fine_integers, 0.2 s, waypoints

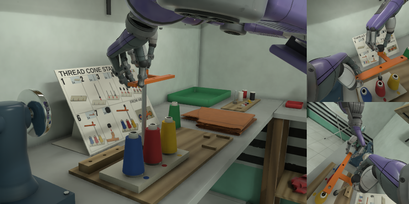R 512 96 302, 0 -1 -100, 4 100 -1, 23, tips 14 28 124, 24 66 126, 7 66 125, -10 40 62. L 450 218 267, 1 -31 -95, -100 -1 0, 15, tips 15 -30 124, 23 -60 125, 6 -60 125, -10 -43 56. Base. Camera 41 734 360, 55 -81 -21, -82 -57 1
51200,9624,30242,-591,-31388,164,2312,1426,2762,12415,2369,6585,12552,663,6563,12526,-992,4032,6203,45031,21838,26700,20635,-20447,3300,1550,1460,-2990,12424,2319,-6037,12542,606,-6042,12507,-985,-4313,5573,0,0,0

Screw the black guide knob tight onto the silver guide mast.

51200,9624,30242,-13082,-28578,66,730,1626,4062,12115,2269,5885,12352,563,5963,12326,-990,4131,5701,44967,21911,26722,20683,-20364,3250,160,1450,-4115,12121,2224,-5373,12341,552,-5476,12328,-983,-4316,5565,-6,-4,-2
